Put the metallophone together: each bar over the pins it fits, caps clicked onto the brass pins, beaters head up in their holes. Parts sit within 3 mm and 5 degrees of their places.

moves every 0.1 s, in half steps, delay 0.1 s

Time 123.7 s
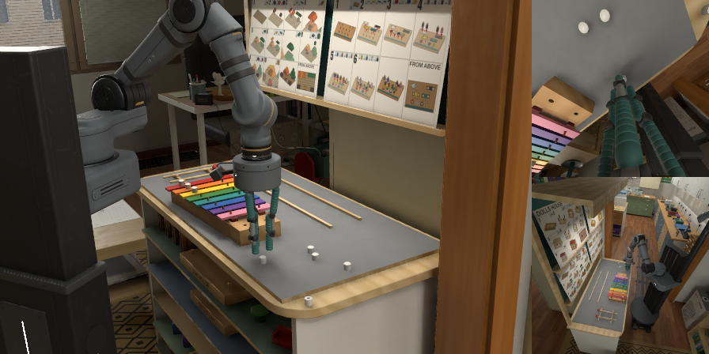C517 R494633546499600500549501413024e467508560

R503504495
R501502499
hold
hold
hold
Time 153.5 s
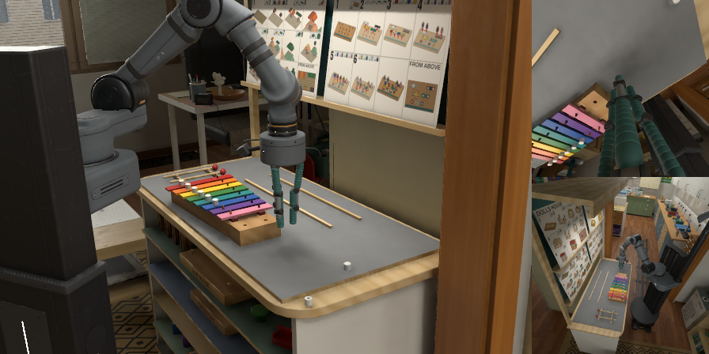C517 R511626561499600500553501415024e474509571

R573522429
R573522429499504499500
R573520429499506499500
R572518430500504497500
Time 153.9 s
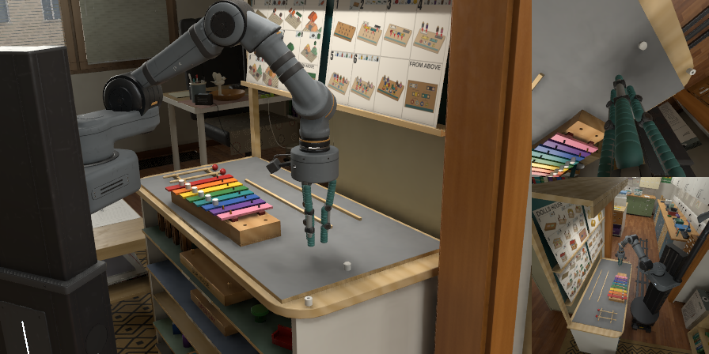C517 R528631545498600500550501413024e487518559

R561514440500502497500
R548510454
R531506472
R516502485
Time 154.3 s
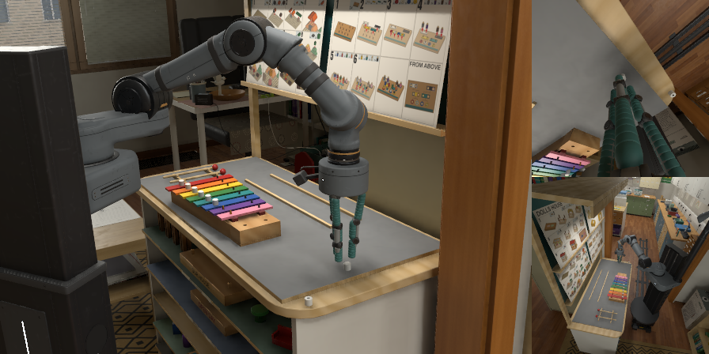C517 R538633535498600500549501413024e494524552

R507500493
hold
hold
hold
hold
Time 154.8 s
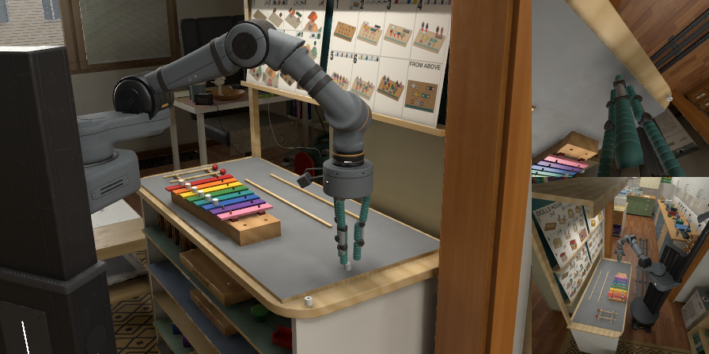C517 R539634534499600500549500413024e495525551

hold
R501502501
R503506503
R501510501
R499512501
R500510500
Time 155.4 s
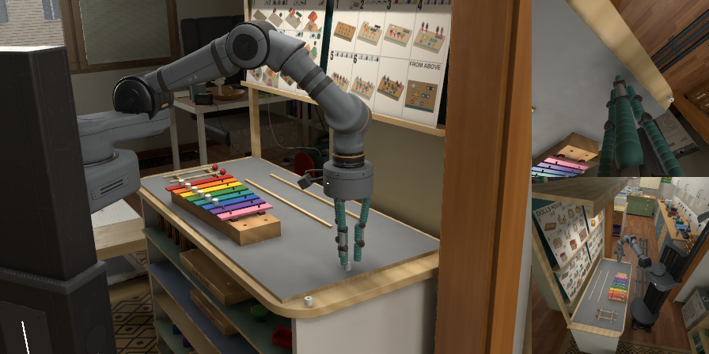C517 R540635534499600500549500413024e495526551

R500510500
R500512500
R500512500
R500510500
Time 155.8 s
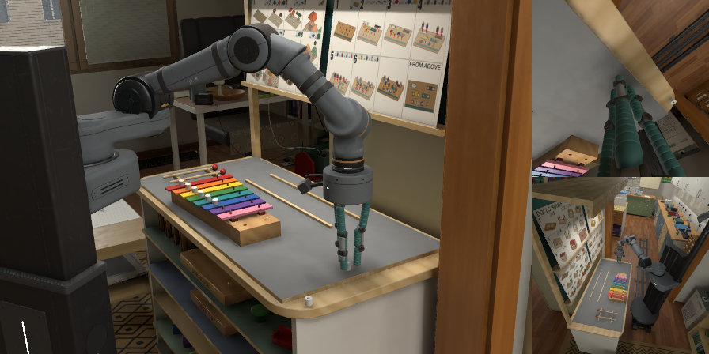C517 R540638534499600500549500413024e496528550

R500508500
hold
hold
hold
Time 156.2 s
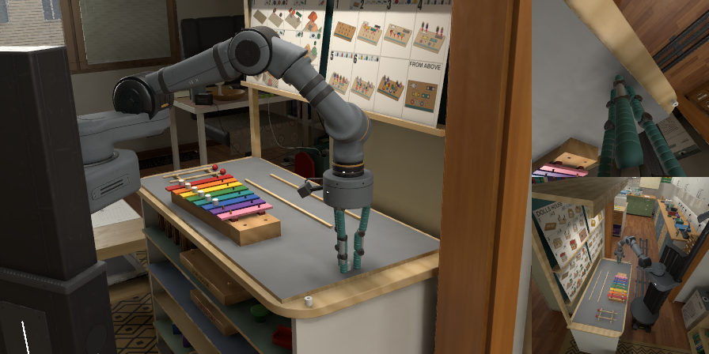C517 R540639534499600500549500413024e496529550

R500500500500500500484
hold
hold
hold
hold
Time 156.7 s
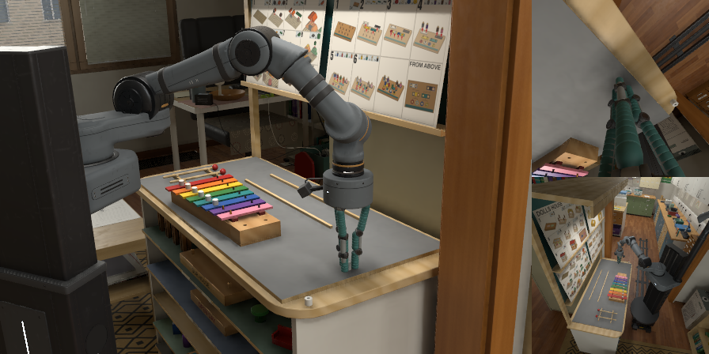C517 R540639534499600500549500413014e496529550

hold
hold
hold
hold
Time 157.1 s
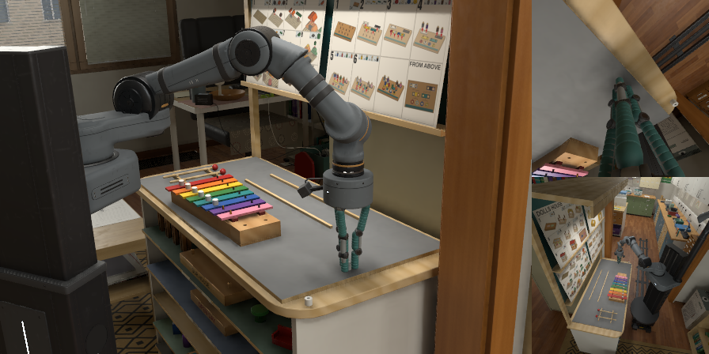C517 R540639534499600500549500413014e496529550

hold
R499488501
R496478504
R488476511500496500500e482482513
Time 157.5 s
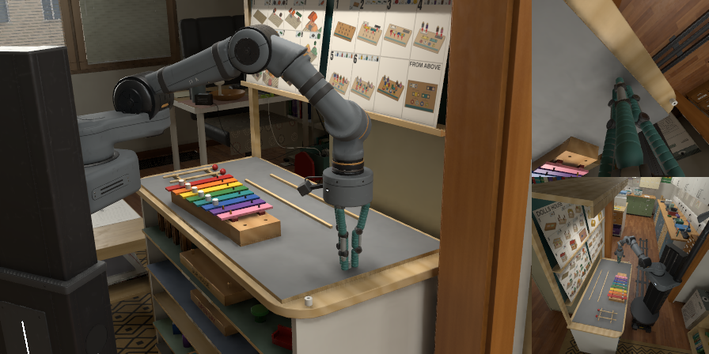C517 R539636534500600500549500413013e495527551

R476480521500492500500
R454478541501488501500
R437476559501484501500
R427476568499482501500
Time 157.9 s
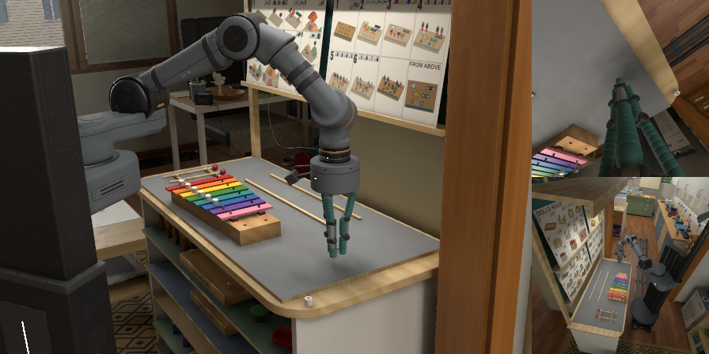C517 R532632541500600500555500417013e490522555

R423478569499482501500
R423482569500484503500
R424484568501484504500
R426484567500484503500
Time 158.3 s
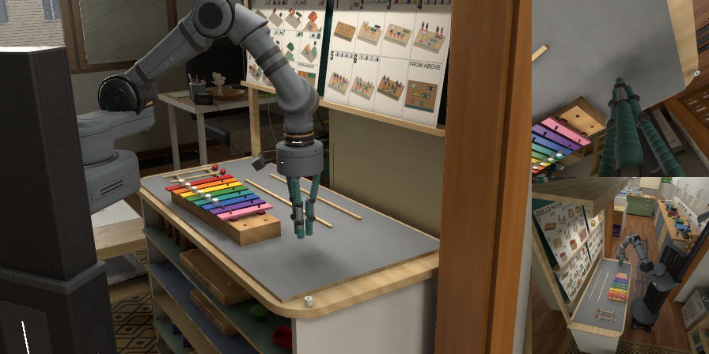C517 R513627558500600500567500426013e475509569

R424484568500484503500
R421484568500484503500
R423484567500484503500
R423486567501484501500
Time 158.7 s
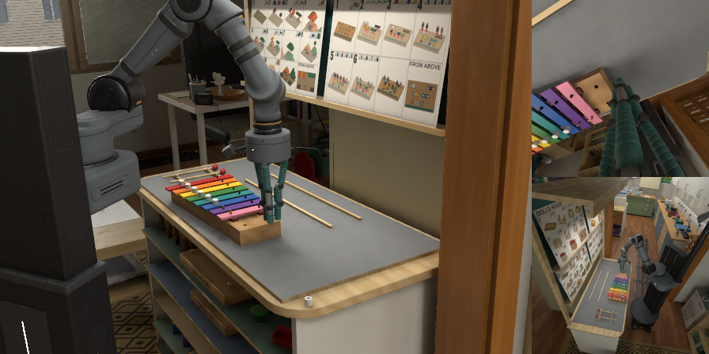C517 R496624573500600499576500435013e462502579

R423488567501482501500
R421492565500482503500
R423494564500484503500
R433496554501486501500
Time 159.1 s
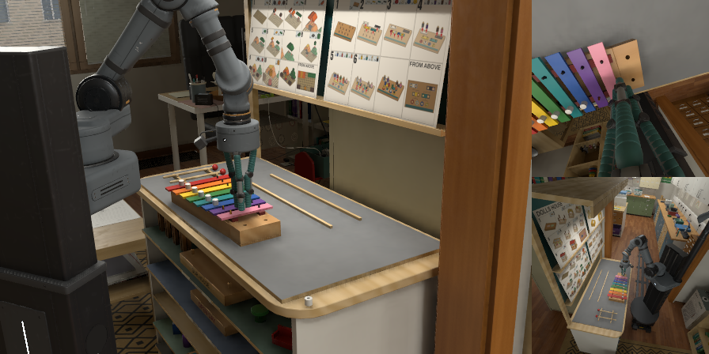C517 R478622587500600499584500445013e449497588

R448496541501492501500
R467498527
R482500516501498501500
hold
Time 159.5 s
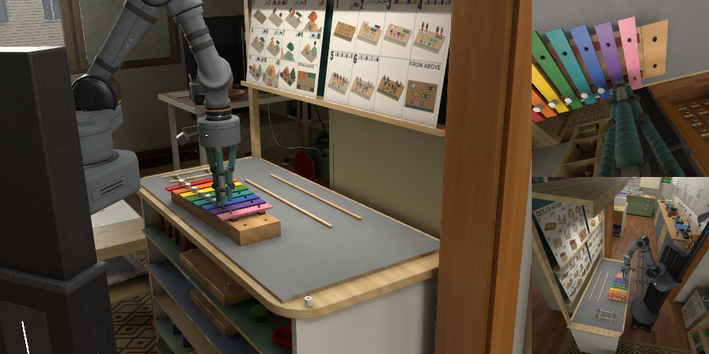C517 R470621594500600500586500449013e443495592

R499500501500500500500
hold
hold
hold
R500504500
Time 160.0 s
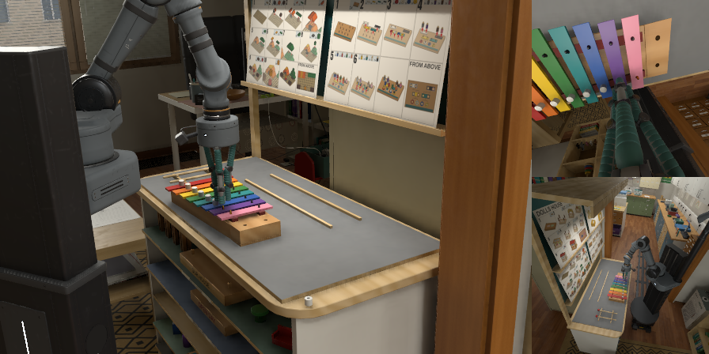C517 R470621594500600500586500449013e443495592

R500506500e499508501
R503508500
R500510500
R500512500
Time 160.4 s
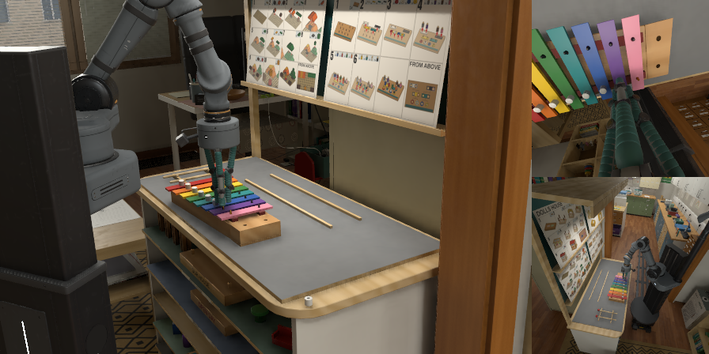C517 R470623594499600500586500449013e443497592

R500510500
R500510500
R500510500
R500510500
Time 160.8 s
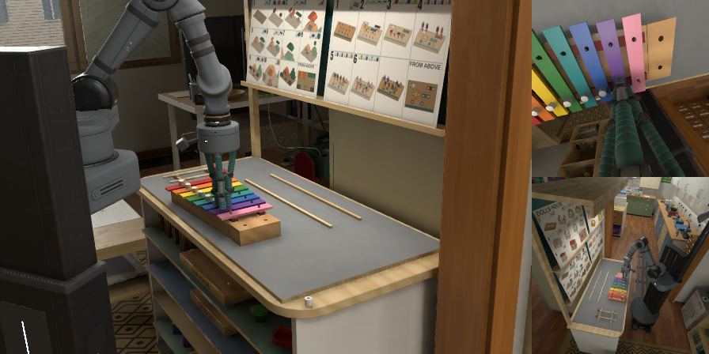C517 R470625594500600500586500449013e445498592

R500510500
R500510500
hold
hold
R500504500
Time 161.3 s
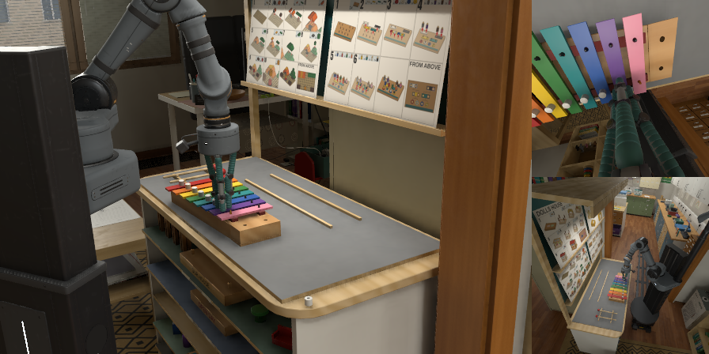C517 R470626594500600500586500449013e445499592

R500498500
hold
hold
R500498500500500500510
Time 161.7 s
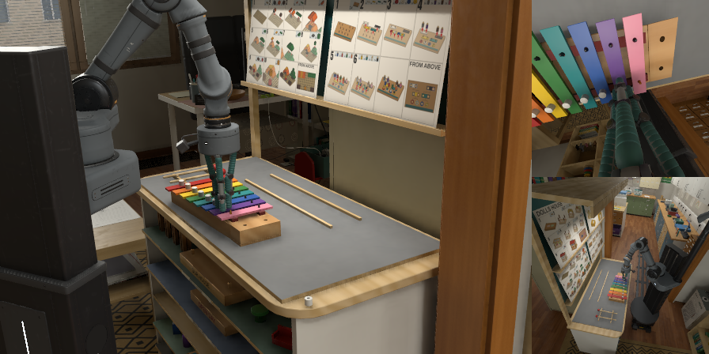C517 R470626594500600500586500449013e445499592

hold
hold
hold
hold
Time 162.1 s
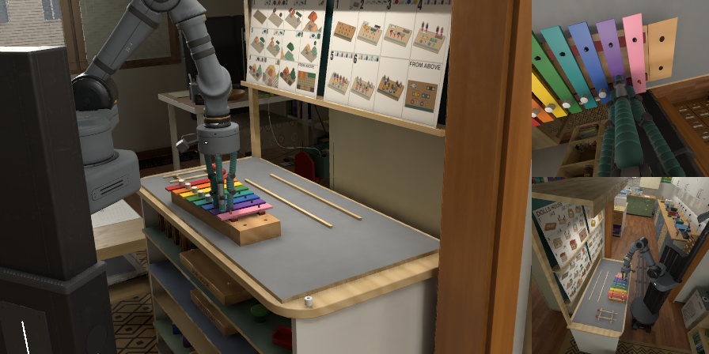C517 R470626594500600500586500449024e445498592

hold
R500486500
R500474497500498500500
R502474490500492500500
R508478476500488500500
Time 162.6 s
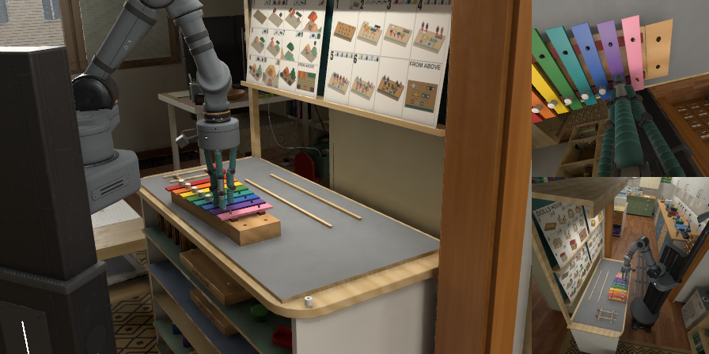C517 R470622594500600500587500450024e443496592

R523482447499482501500
R534484421499476501500
R543492407501474501500
R546502405500474500500
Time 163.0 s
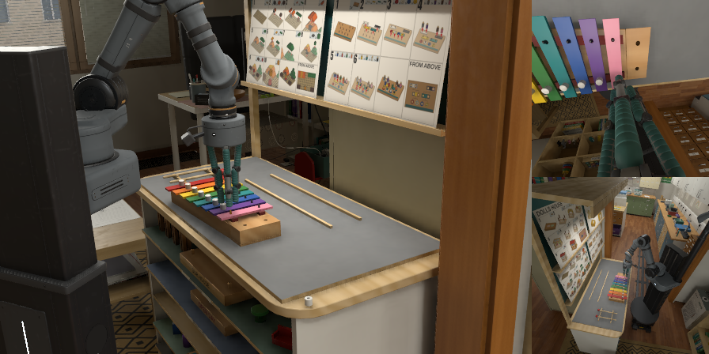C517 R477618578500600500594500466024e447494582

R549512408499476501500
R550518409499478501500
R550522409499478499500
R549526411499478499500
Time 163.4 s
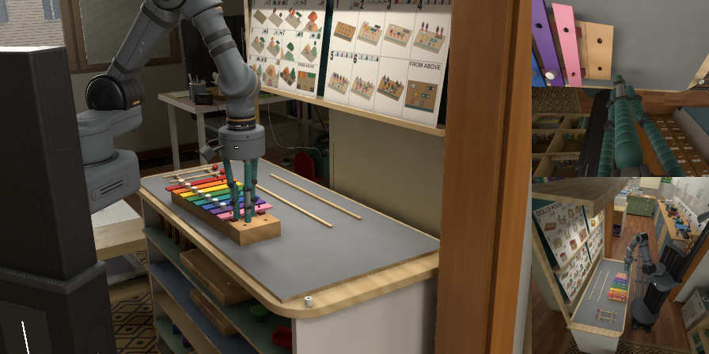C517 R487621560499600500598501481024e456497573

R547526412499480499500
R549528411499482499500
R549528411499482499500
R547526409499482499500
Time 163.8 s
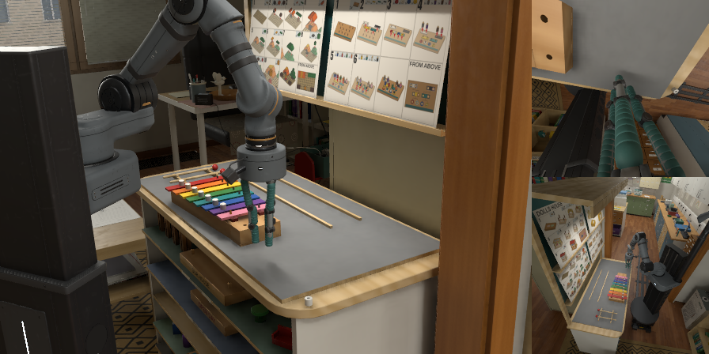C517 R499628538499600500600501499024e470506555

R546524408499484499500e533538441
R545522409499484499500
R545520409499484499500
R545520409499486499500
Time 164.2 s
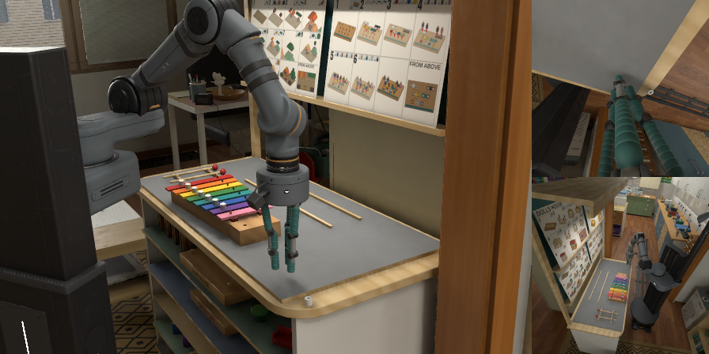C517 R509633518499600500599501511024e479515541

R537516421499492499500
R529512439499496499500
R518506463
R510504481
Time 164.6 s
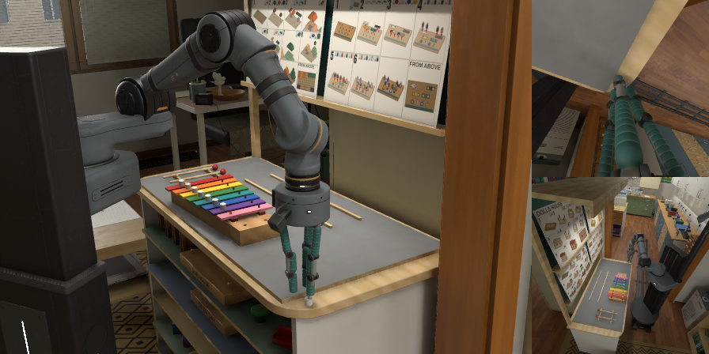C517 R515636504498600500599502516024e483520532

R505502490
hold
hold
hold
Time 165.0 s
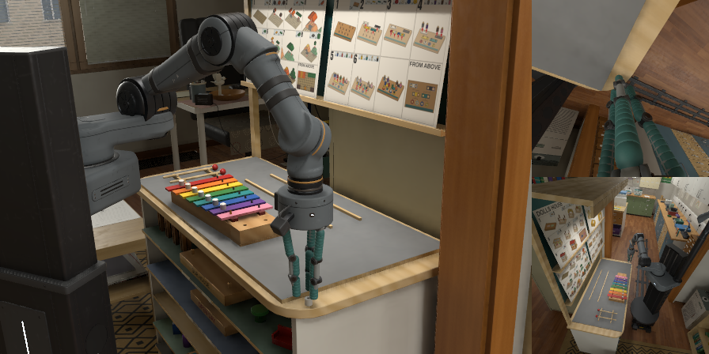C517 R516636503499600500599501516024e484521530

hold
R501500501
R506502500
R507504502
R503508500500500497500
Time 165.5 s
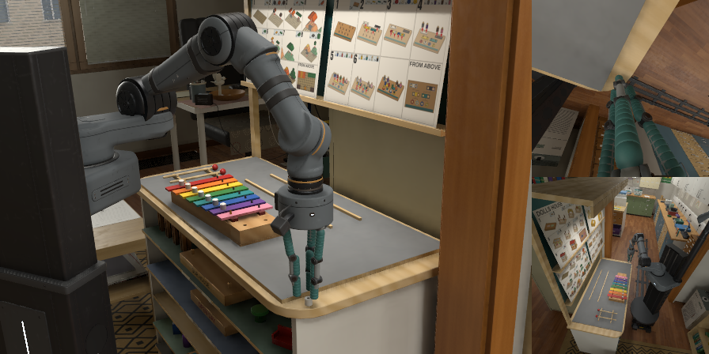C517 R517636503499600499599501516024e485522530

R500510500
R499510501500500500500
R500512500
R501512499
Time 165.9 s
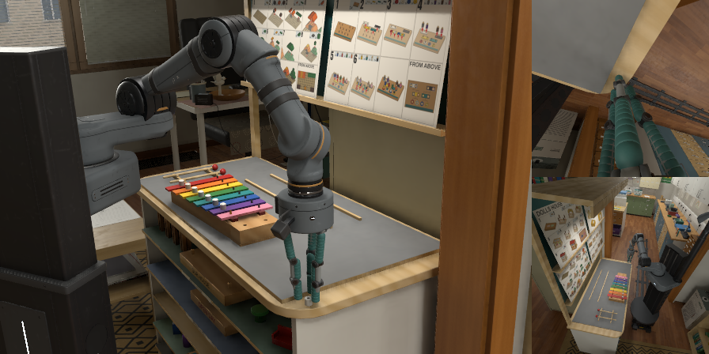C517 R517638503500600499599500516024e485523530

R500510500
R500510500
R500508500
R500504500
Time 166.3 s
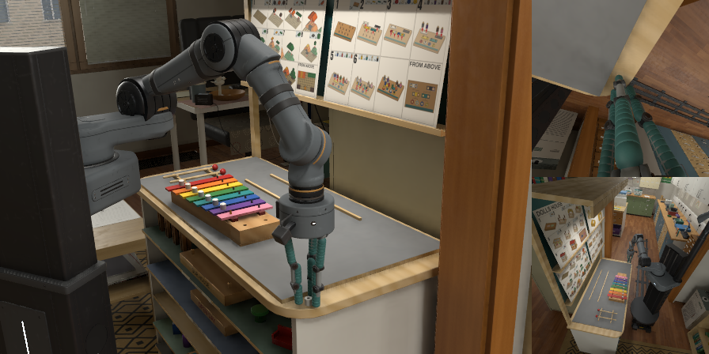C517 R517641503500600499599500516024e485525529

hold
hold
hold
R500500500500500500484
hold
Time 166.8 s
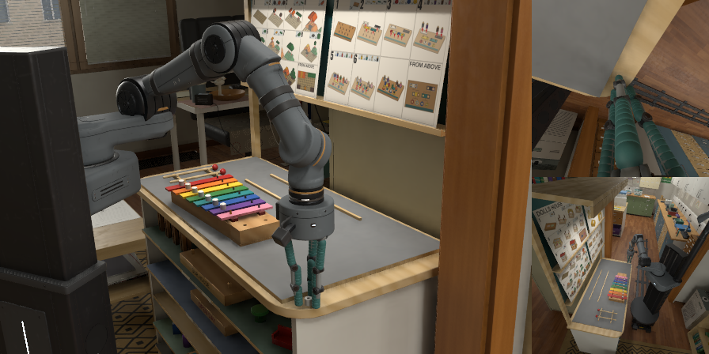C517 R517641503500600499599500516024e485525529

hold
hold
hold
hold
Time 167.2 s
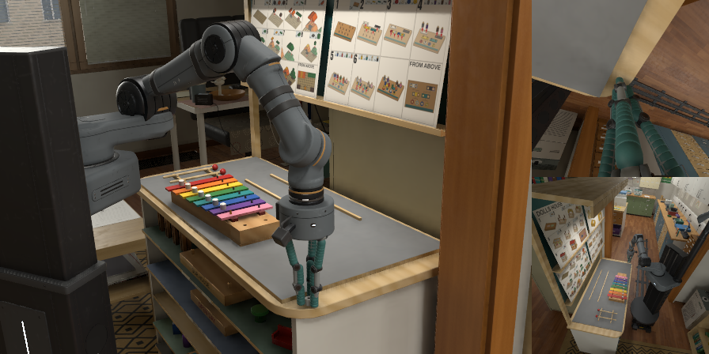C517 R517641503500600499599500516014e485525529

hold
hold
hold
hold
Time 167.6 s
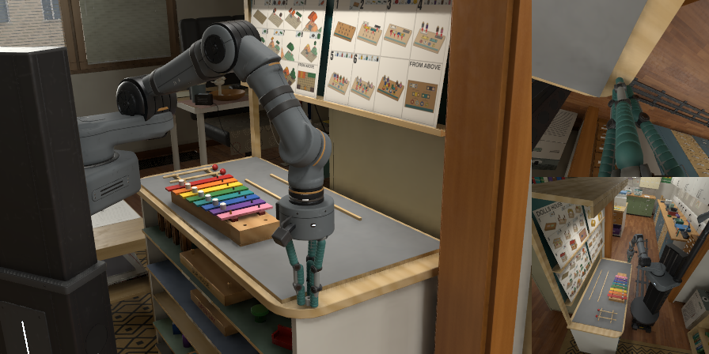C517 R517641503500600499599500516014e485525529

R500490500500498503500
R499480501497496505500
R497480503495494512500
R495484507490490519500
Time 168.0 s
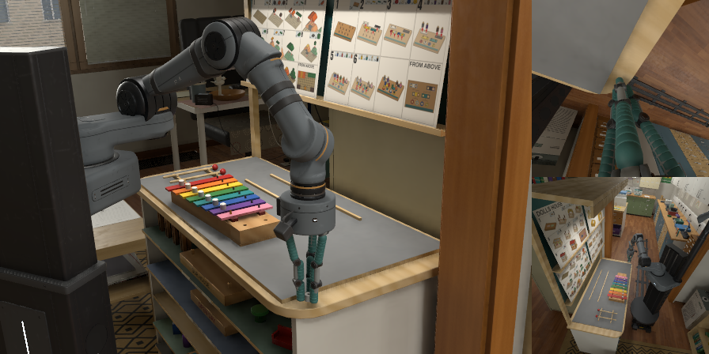C517 R517638503496600498598505519014e486523531

R494490511489488526500
R489494518487486530500
R487496522484486530500
R486496526483486532500
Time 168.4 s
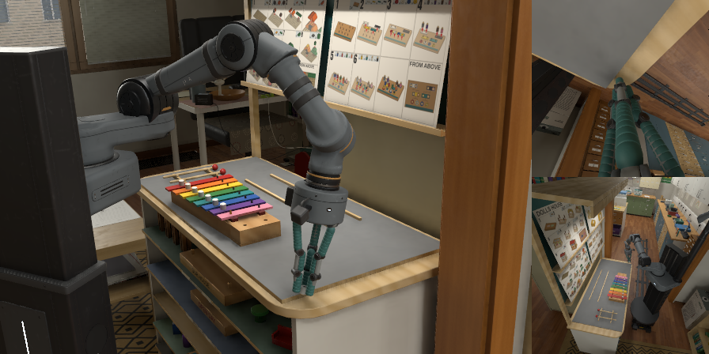C517 R515636506478597488593524526014e492525535

R487496530483484532500
R487498533484484530500
R485498537484486530500
R485498540486486532500
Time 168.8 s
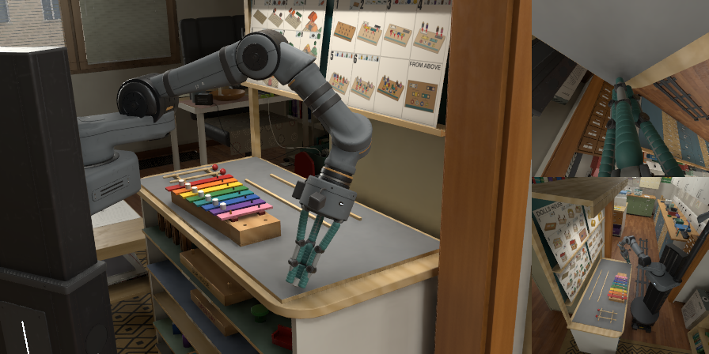C517 R511635514457585471580551532014e502532548

R485498543486484532500
R483496544484484530500
R482496546484486530500
R480496550484486530500
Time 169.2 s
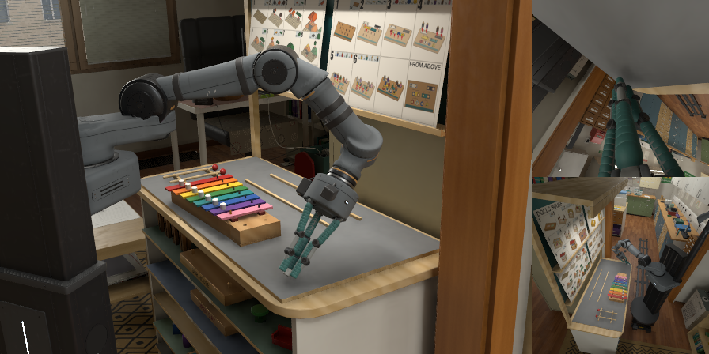C517 R508634524443569456561572533014e508542560

R479498554484486530500
R477500555483486532500
R474500558483486532500
R471502558484488530500
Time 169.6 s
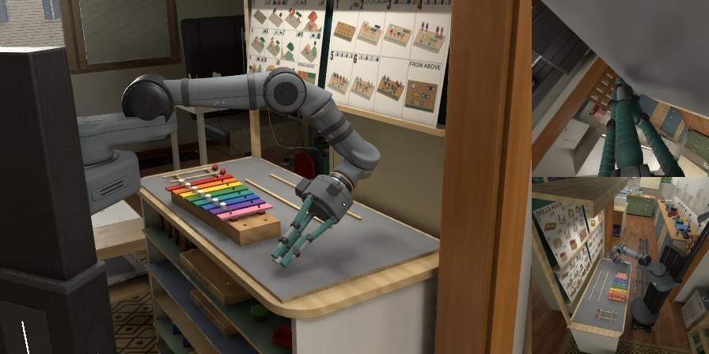C517 R503634535435550443542586529014e510553571

R472506552487490525500
R475508541490492519500
R483506529492494512500
R489504518495498507500
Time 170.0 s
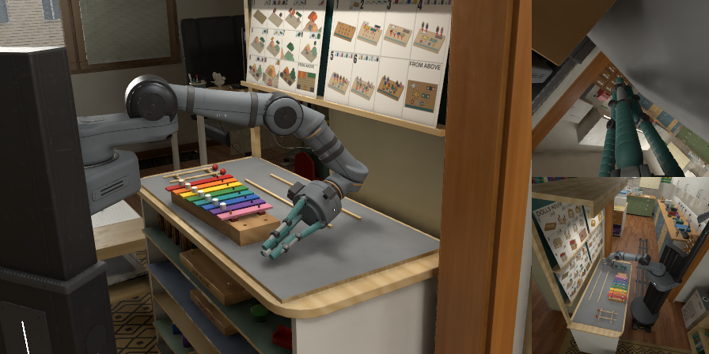C517 R498635546433532433524595522014e506570583

hold
R499500501
hold
hold
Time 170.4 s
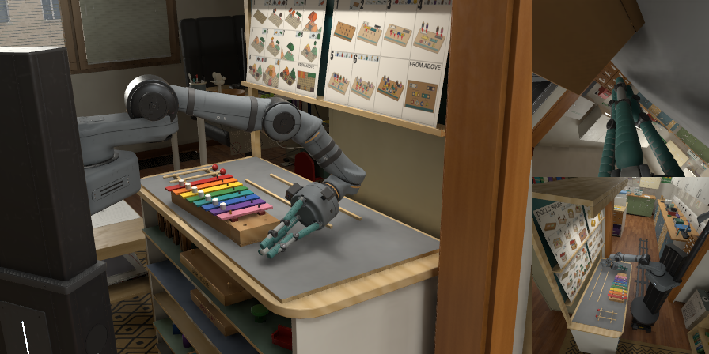C517 R497635547432531433522595522014e506572584

hold
R500502500
R500506500
R500510500
R500512500
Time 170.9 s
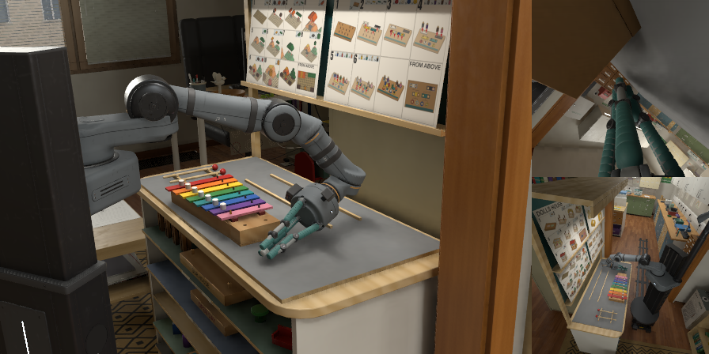C517 R497636547432531433522595522014e506573584

R500508500
hold
hold
R500500500500500503510
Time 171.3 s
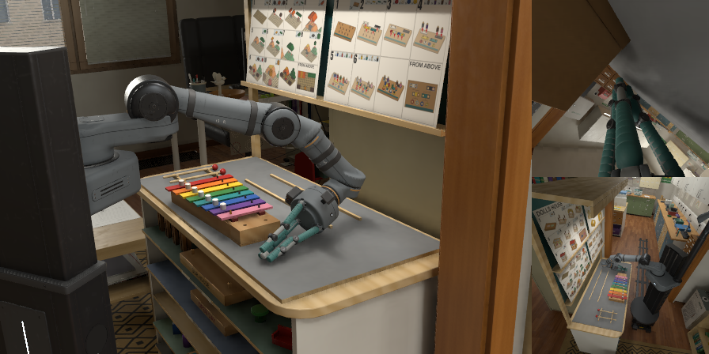C517 R497637547432531433522595522014e505574584

R500500500500500503505
R500500500500500500500
hold
hold
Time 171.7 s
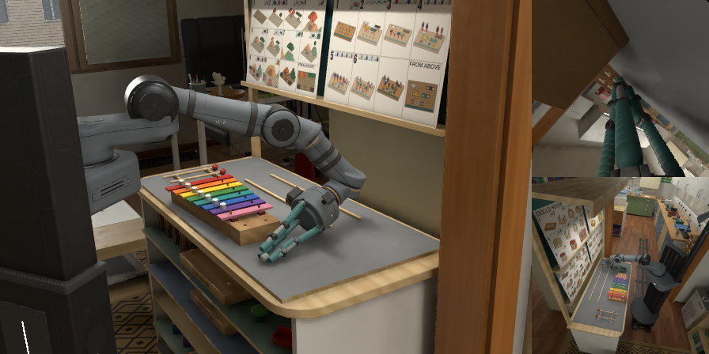C517 R497637547432531433522595522019e505575583

hold
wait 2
R500500500500500500509
hold
hold
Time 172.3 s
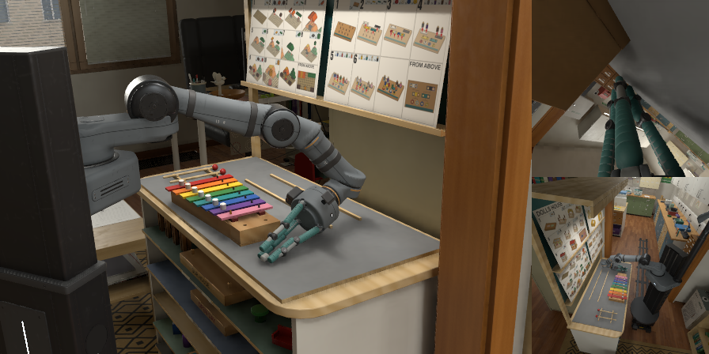C517 R497637547432531433522595522021e505575583

hold
hold
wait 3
R510492508
R518484517
